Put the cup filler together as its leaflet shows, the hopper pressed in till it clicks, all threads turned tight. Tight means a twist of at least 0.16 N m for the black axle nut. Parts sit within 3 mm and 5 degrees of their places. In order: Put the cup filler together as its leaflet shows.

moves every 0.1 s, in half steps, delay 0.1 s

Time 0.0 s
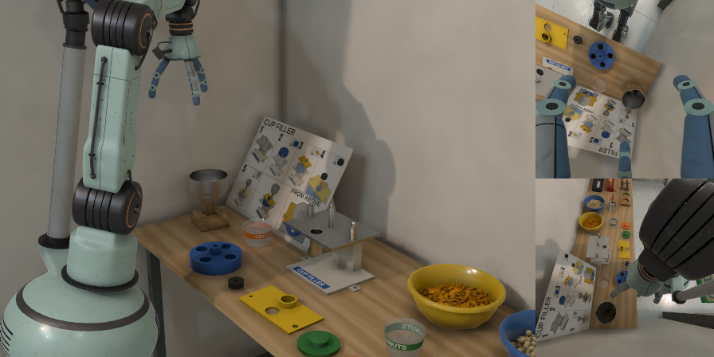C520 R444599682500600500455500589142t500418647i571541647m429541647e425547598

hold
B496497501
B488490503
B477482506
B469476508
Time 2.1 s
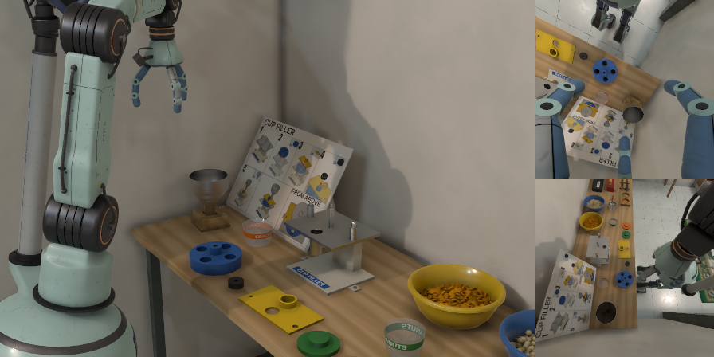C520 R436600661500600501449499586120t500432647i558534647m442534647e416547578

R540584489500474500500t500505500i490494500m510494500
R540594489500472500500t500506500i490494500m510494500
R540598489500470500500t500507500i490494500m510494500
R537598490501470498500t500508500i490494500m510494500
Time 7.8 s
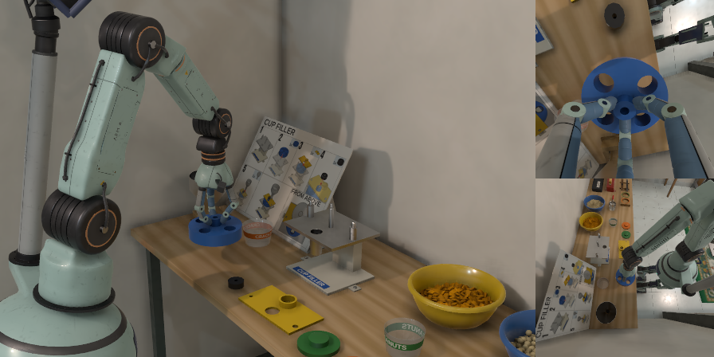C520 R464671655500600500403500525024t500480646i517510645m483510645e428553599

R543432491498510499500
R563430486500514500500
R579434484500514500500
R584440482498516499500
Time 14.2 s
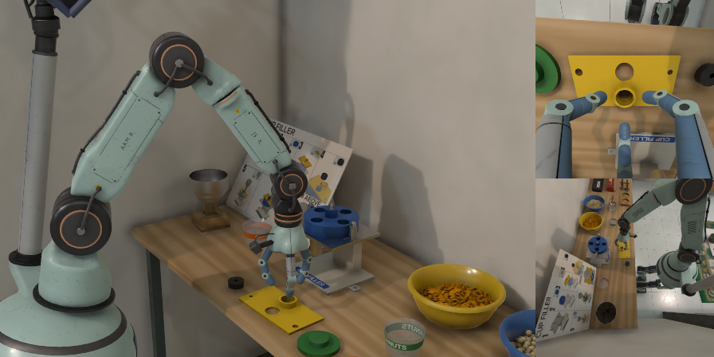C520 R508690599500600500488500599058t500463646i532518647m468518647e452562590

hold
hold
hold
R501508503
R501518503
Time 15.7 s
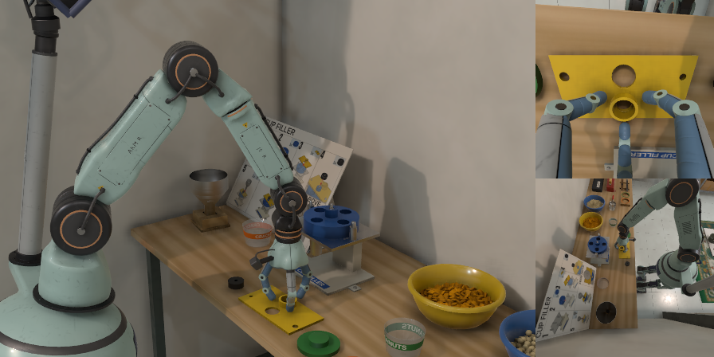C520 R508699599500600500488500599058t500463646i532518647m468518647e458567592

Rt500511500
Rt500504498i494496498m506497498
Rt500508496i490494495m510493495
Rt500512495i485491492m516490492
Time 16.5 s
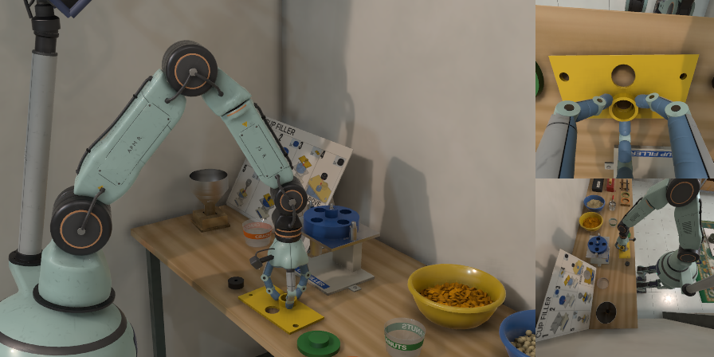C520 R508698599500600500488500599037t500472646i522513646m478513646e457566592

R500444500t500511497i488493495m512492495
R500438500t500512496i486492494m514490494
R500446500t500514495i485491493m515489493
R500464500i484491492m516489492
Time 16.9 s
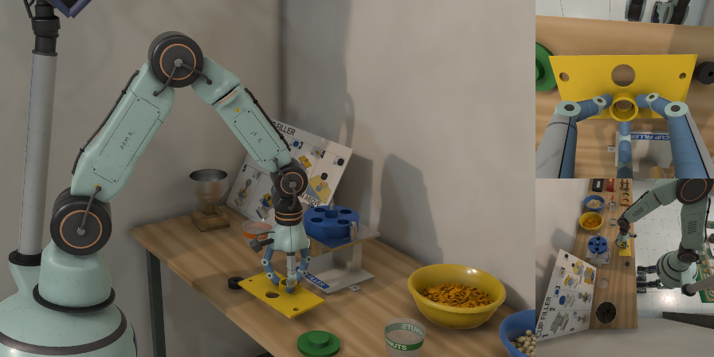C520 R508686599500600500488500599037t500472646i522512646m478513646e448560590

R500482500
R500492500
hold
hold
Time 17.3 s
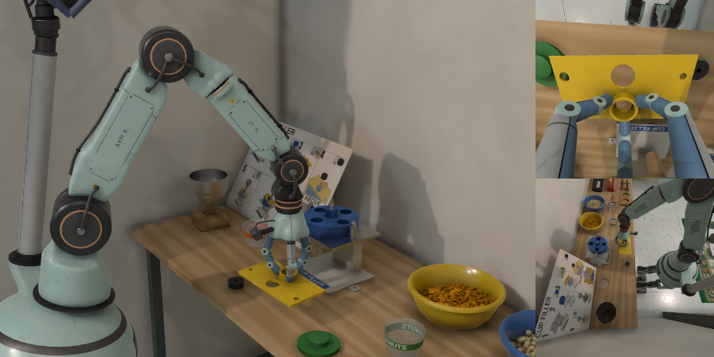C520 R508682599500600500488500599036t500472646i521512646m477513646e447559589

hold
R500490500
R502476501
R503454503
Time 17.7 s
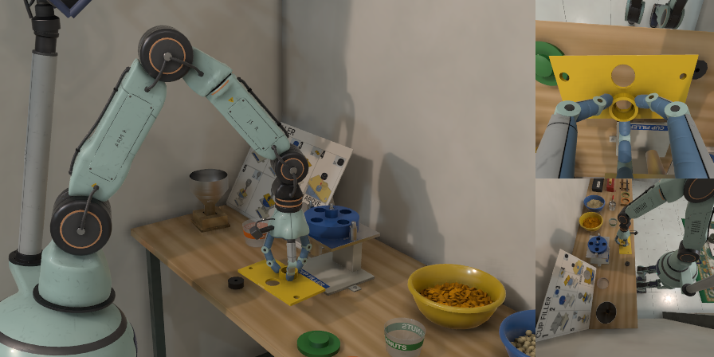C520 R508680599500600500488500599036t500472646i521512646m477513646e446559589

R508436508499502502500i485491493m516488492
R517422521
R530416535498502499500
R540418548498504499500
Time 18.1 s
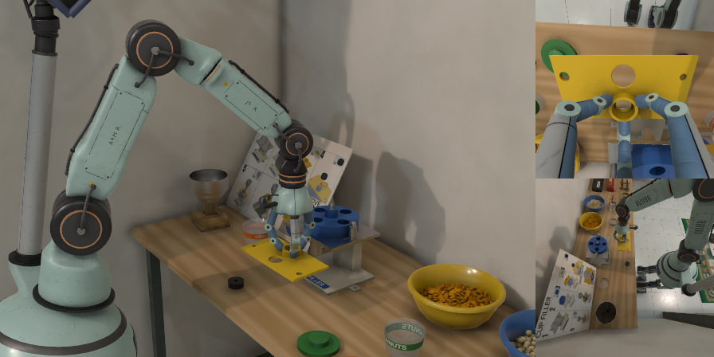C520 R512663604500600500489500599036t500472646i521512646m477513646e440555589

R547430558
R552442565499502502500
R556448571499502502500
R559458574
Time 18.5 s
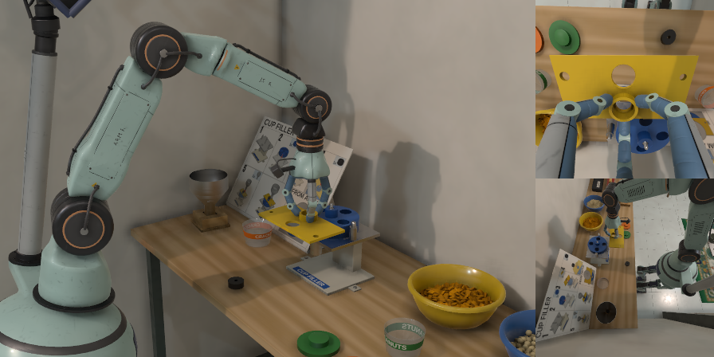C520 R522649617499600498491501600036t500472646i521512646m477513646e446559593

R560466577500504500500
R564476578
R564486578500502500500
R560504577500502500500
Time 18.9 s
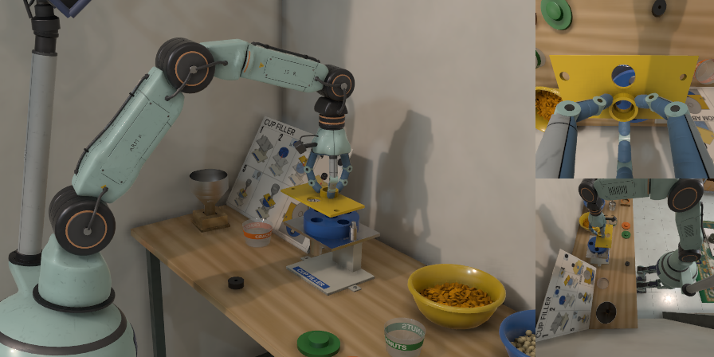C520 R536644634498600498493502600036t500472646i521512646m477513646e458570601

R555518570
R537534549501502498500
R522542525t500515494i486491493m515487492
R509536508
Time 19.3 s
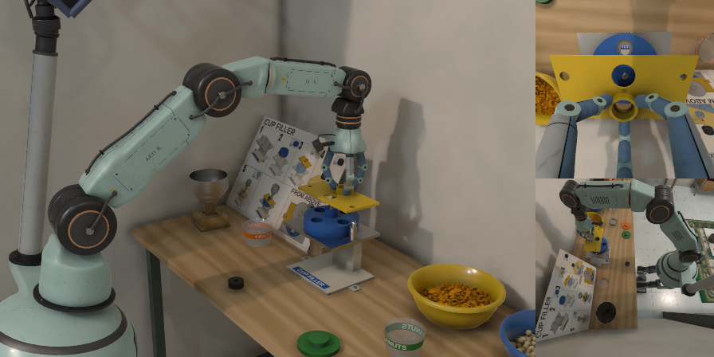C520 R544650645498600497495502600036t500472646i521512646m477513646e468583608

R501526503
R500514500
R500502500
hold
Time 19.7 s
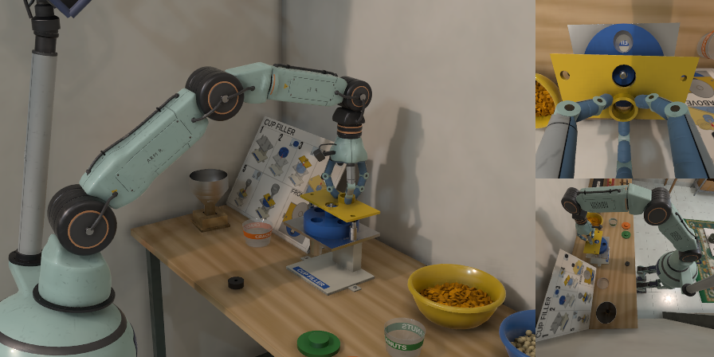C520 R545654645499600498495502600036t500472646i521512646m477512646e468583609

hold
hold
R498504499500496500500
R498508499500492500500
R498510499
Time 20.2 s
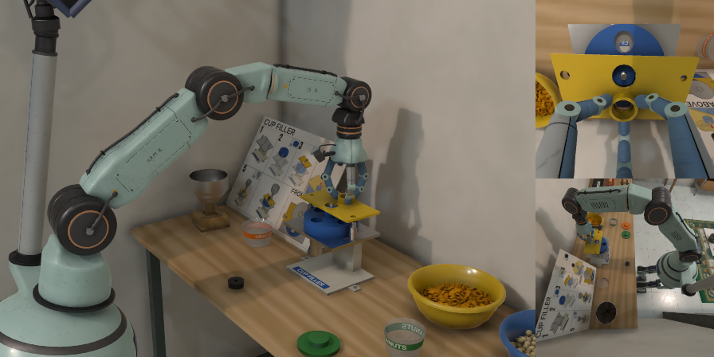C520 R544655645499600498492502600036t500472646i521512646m477512646e468583609

R500510500i487490493m516488492
R500510500
R498510499
R498506499
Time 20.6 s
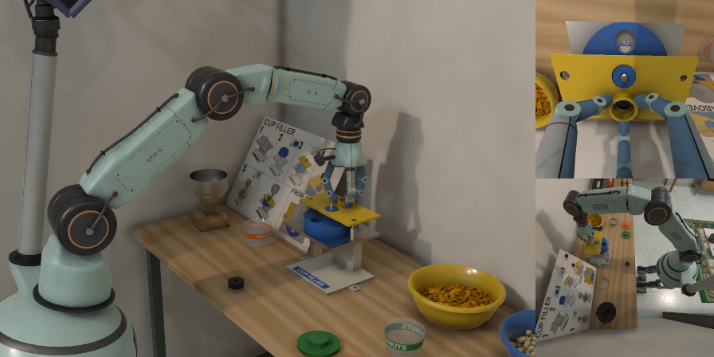C520 R544657645499600498491502600036t500472646i521512646m477512646e468583609

R500502500
hold
hold
R500504500
R500508500
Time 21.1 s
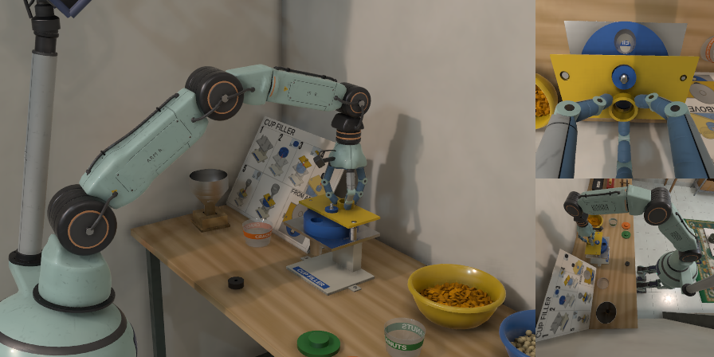C520 R544658645499600498491502600036t500472646i521512646m477512646e468583609

R500508500
R500508500
hold
hold
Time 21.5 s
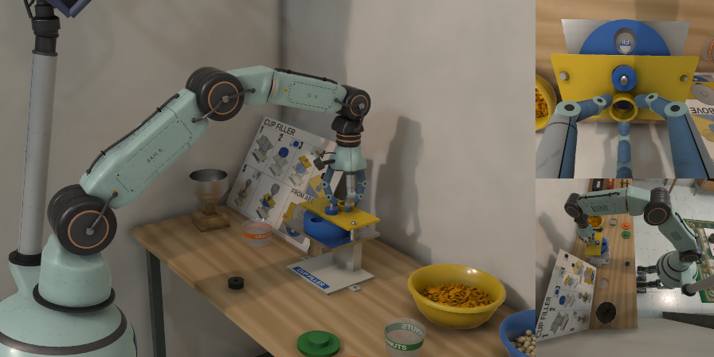C520 R544660645499600498491502600036t500472646i521512646m477512646e469583609

hold
Rt500508497i493495497m508494496
Rt500499500i499500500m501500500
R500498500t500498500i502501500m498501500
R500494500t500496500i504502500m497502500
R500486500t500494500i508504500m494504500
R500476500t500494500i507504500m494504500
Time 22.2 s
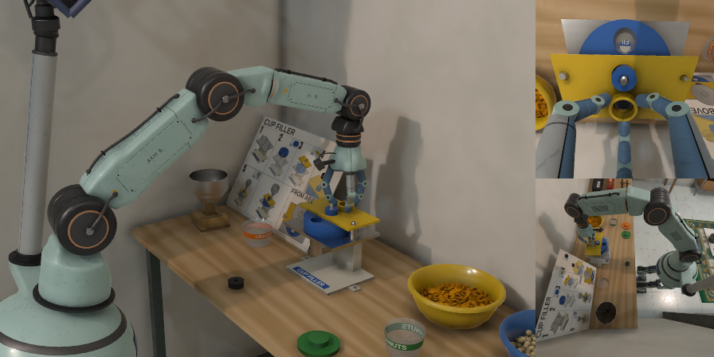C520 R544659645499600498491502600041t500469647i523513646m475513646e469583609

R496462498t500497500m496503500
R490452498500498500500
R469458491500490500500
R445474480501480503500
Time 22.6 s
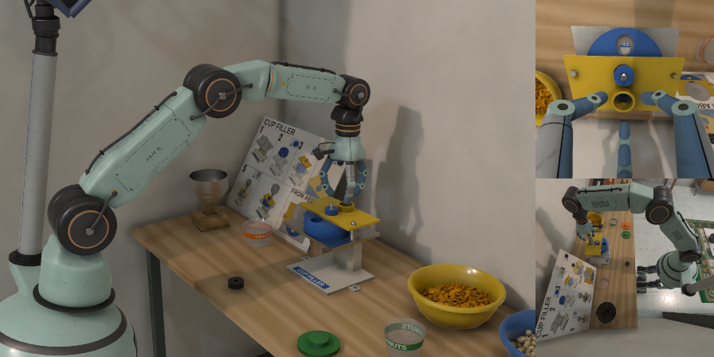C520 R543651645499600498491502600054t500464647i530517646m470517646e467581608

R424490473502472501500
R414506471502468501500
R411518470500464500500
R411526470499464502500
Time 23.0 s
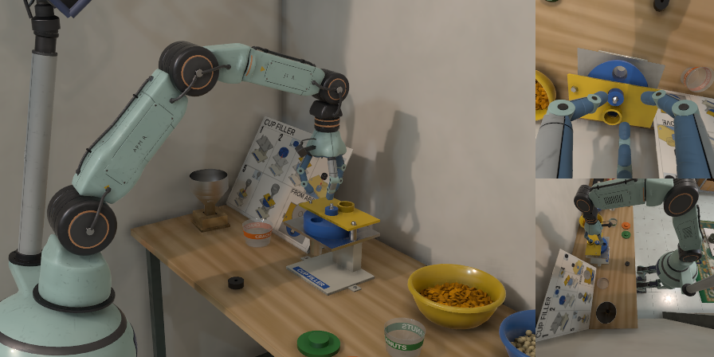C520 R526650639499600499469501595054t500464647i530517646m470517646e451564601

R411532470499464502500
R415536469502464501500
R417540470502464501500
R416542472499464502500
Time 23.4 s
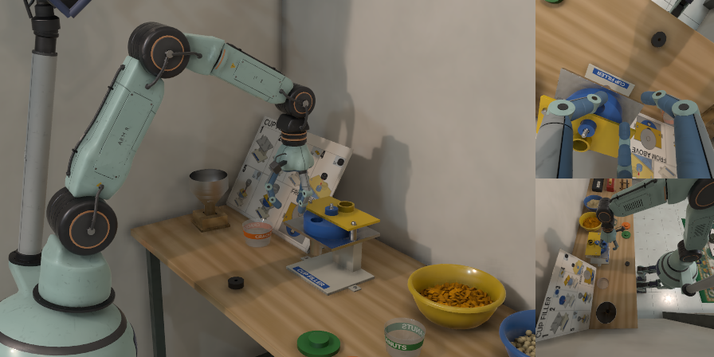C520 R507657633500600499444500583054t500464647i530517646m470517646e438556595

R418546473499464502500
R423548473502464501500
R426552474502464501500
R428558475500466500500
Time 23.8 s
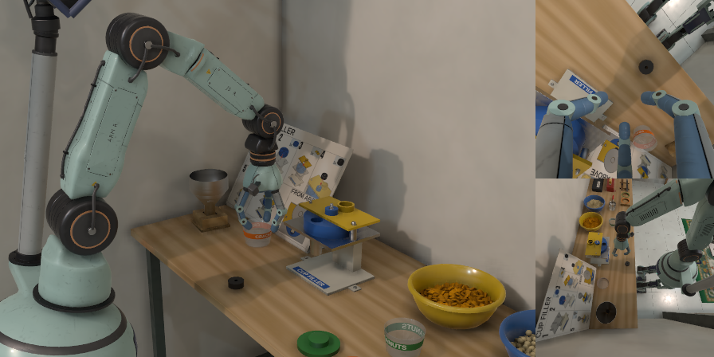C520 R492666628500600500426500567054t500464647i530517646m470517646e432553592

R437568479500470500500
R449572482500474500500
R470570489499484502500
R488562497
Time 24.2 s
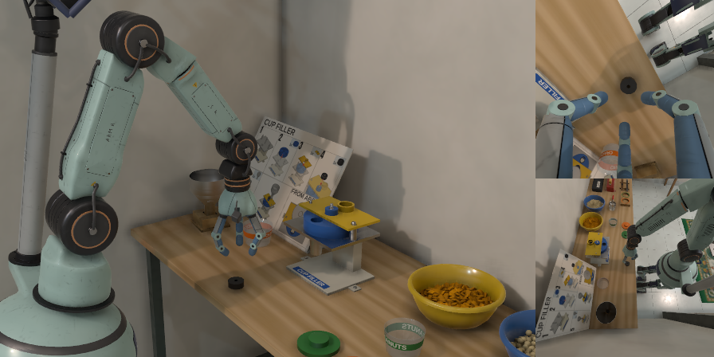C520 R478681623501600500412501548054t500464647i530517646m470517646e431552592

R498546499
R500530500
R500514500
hold
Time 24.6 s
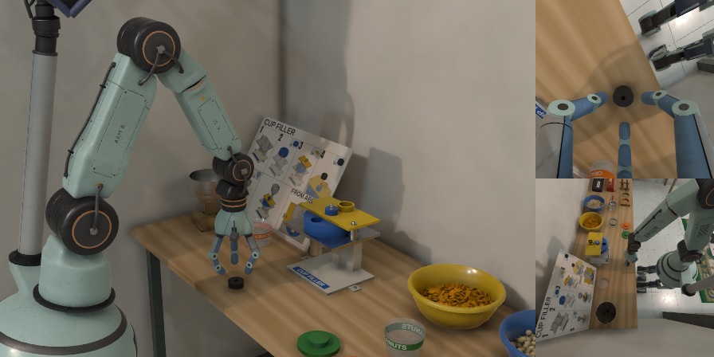C520 R477692622500600499411500546054t500464647i530517646m470517646e438556597

hold
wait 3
R502508501
R503518503
R505530504
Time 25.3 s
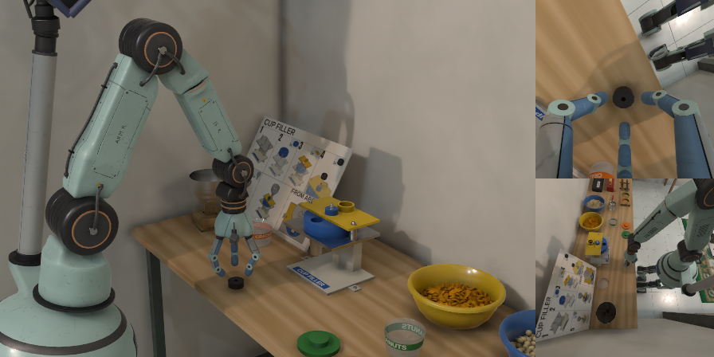C520 R477693623500600500411500546054t500464647i530517646m470517646e440557598

R504538502
R500532500
R500522500
R500512500
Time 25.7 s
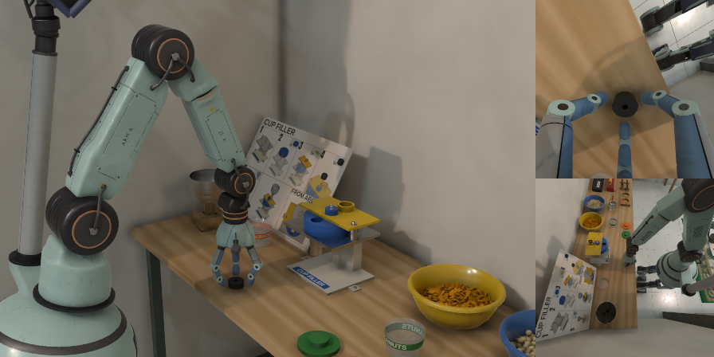C520 R478700623500600499411500546054t500464647i530517646m470517646e445561601

hold
hold
hold
Rt500512500i491495500m510495500
Rt500504499i495498499m505498499
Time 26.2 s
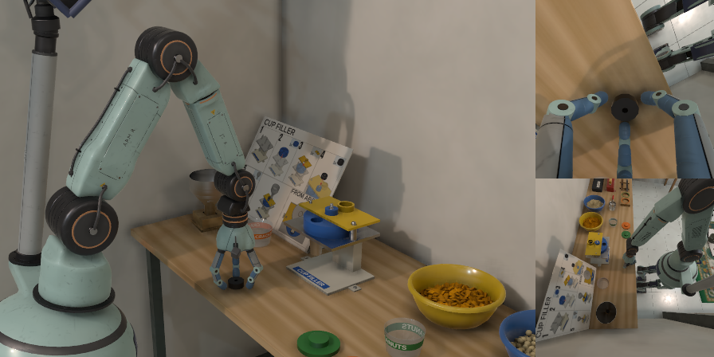C520 R478701623500600500411500546054t500464647i530517646m470517646e445561602

Rt500504500i497499500m503499500
Rt500505500i496498500m504498500
Rt500504501i497498501m503498501
Rt500505500
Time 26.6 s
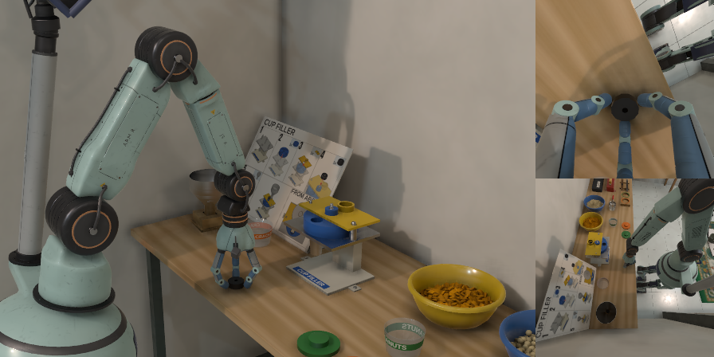C520 R478701623500600500411500546042t500471647i525515646m475515646e445561602

Rt500502499i498499499m502498499
Rt500507497i492495496m508495496
Rt500511495i486492493m514492493
Rt500512496
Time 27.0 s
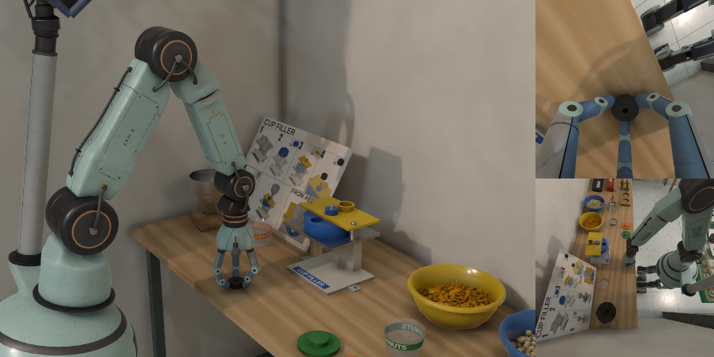C520 R478701623500600500411500546036t500475646i523513646m478513646e445561602

R500494500t500511496
R500486500t500510496i488492495m512493495
R500472500
R500458500
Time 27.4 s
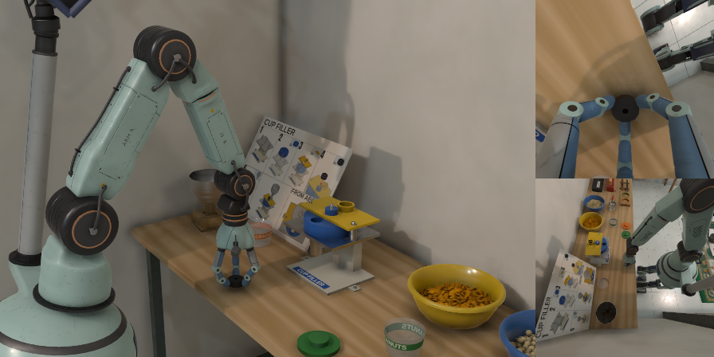C520 R478699623500600500411500546034t500476646i522513646m479513646e443559600

R500446500
R500440500
R500448500
R500464500
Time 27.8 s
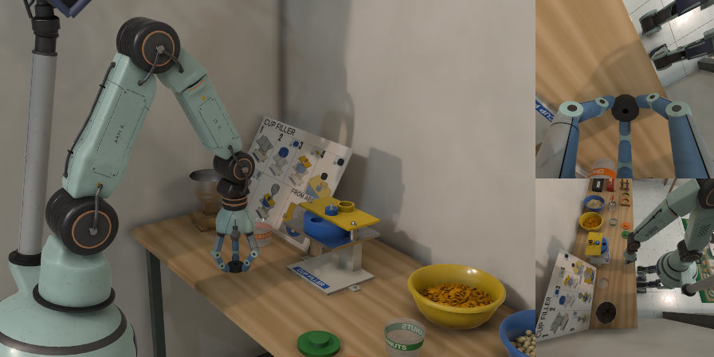C520 R478687623500600500411500546034t500476646i522513646m479513646e434554594

R500480500
hold
hold
hold
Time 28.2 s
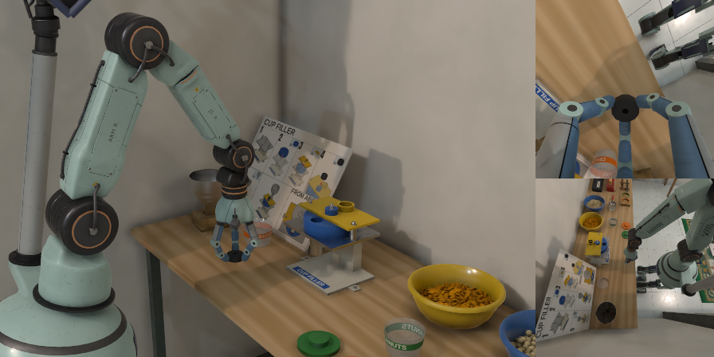C520 R477683623500600500411500546034t500476646i522513646m479513646e433553593

hold
R502492501
R502484501
R500468500
R500456500
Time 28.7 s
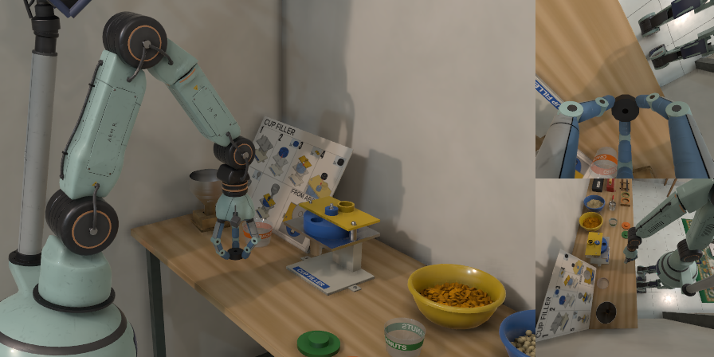C520 R478679623500600500411500546034t500476646i522513646m479513646e430552592

R500450500
R500452500
R500464500
R502478501
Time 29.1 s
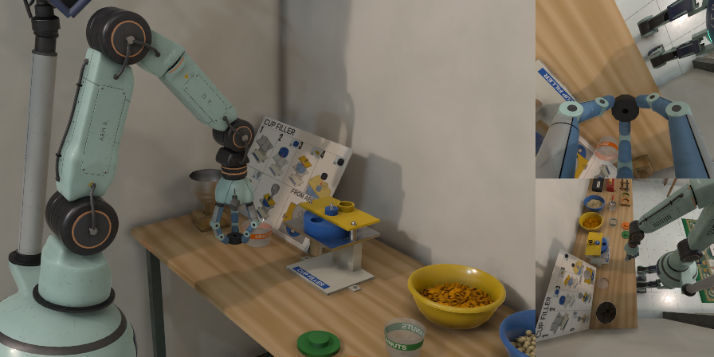C520 R477670623500600500411500546034t500476646i522513646m479513646e424549588

hold
R500498500
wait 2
B501500500
B510500504
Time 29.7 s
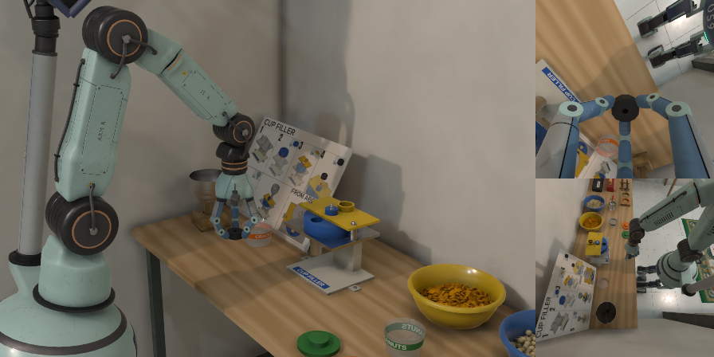C520 R478668623500600500411500546034t500476646i522513646m479513646e423549587

B524501509
B536502513
B537501513
B526500509
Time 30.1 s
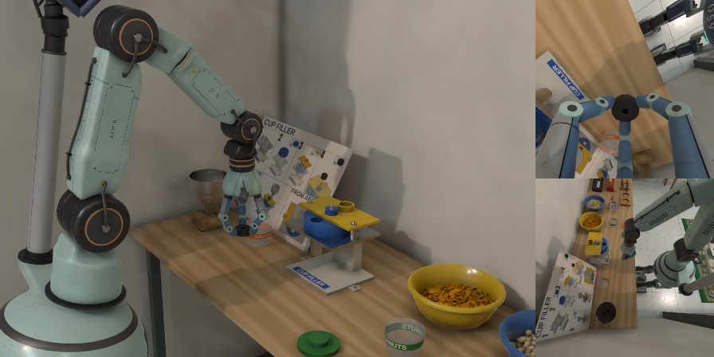C520 R486668631500600500410500543034t500476646i522513646m479513646e434549594

hold
hold
hold
hold
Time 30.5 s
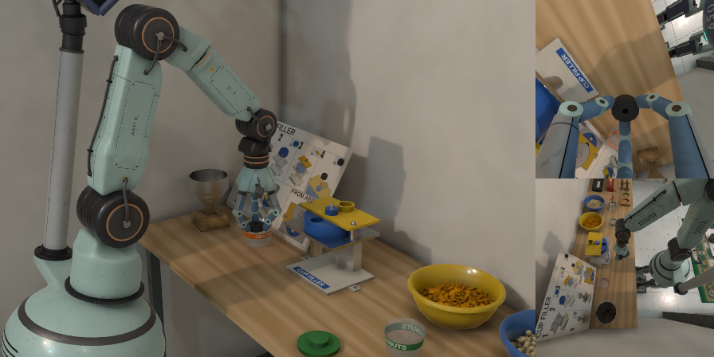C520 R489668634500600500409500542034t500476646i522513646m479513646e437549596

hold
hold
hold
R500488500
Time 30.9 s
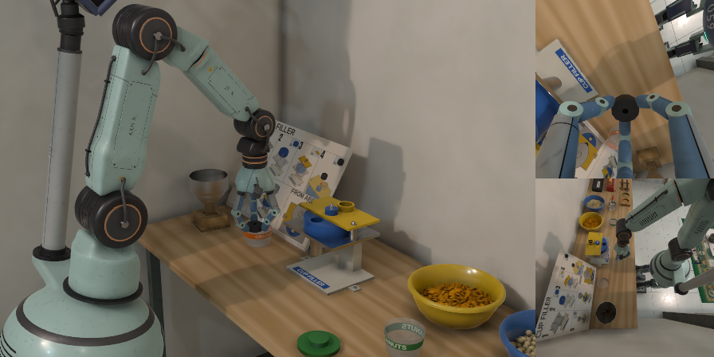C520 R489668633500600500409500542034t500476646i522513646m479513646e436549596

R502474501
R511452501500494500500
R525432503500486500500
R548426506500478500500
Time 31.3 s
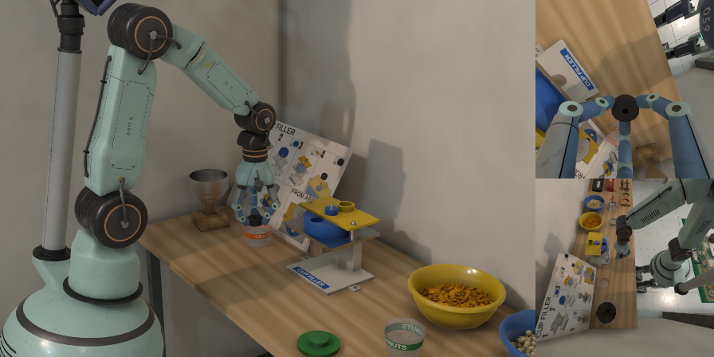C520 R491661634500600500408500539034t500476646i522513646m479513646e433548593

R572428508498472499500t500512495i486491493m514493494
R588440512498470499500t500513494i484489492m516492492
R597450511498468499500t500515493i482488491m518490491
R601460511498468499500
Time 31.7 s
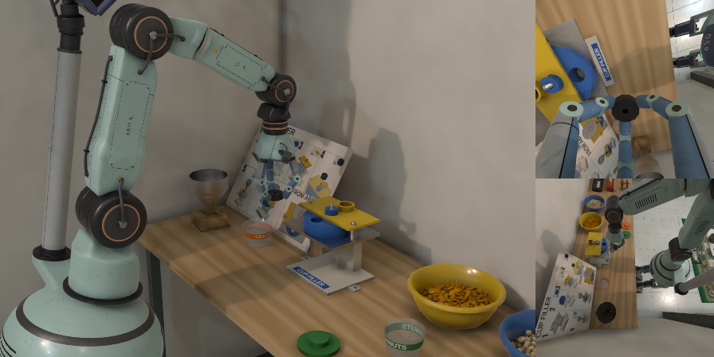C520 R507646635500600499402501519033t500476646i522513645m479513645e439550597

R603474512498468499500t500514494
R601492511500470500500
R590512511500472500500
R563532508499480497500
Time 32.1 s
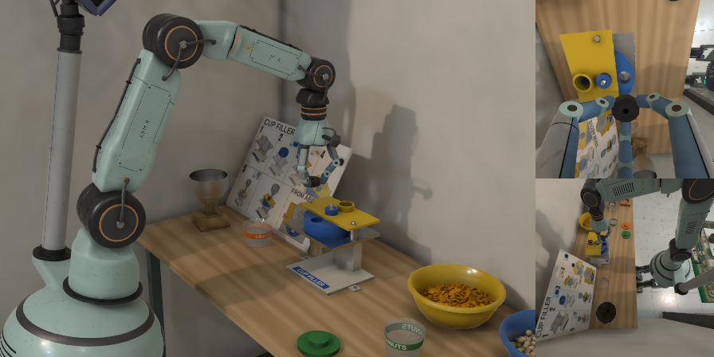C520 R528641638500600498400500496033t500477646i522513645m479513645e455558603

R536546504499488497500
R514542503
R504530500
R500514500
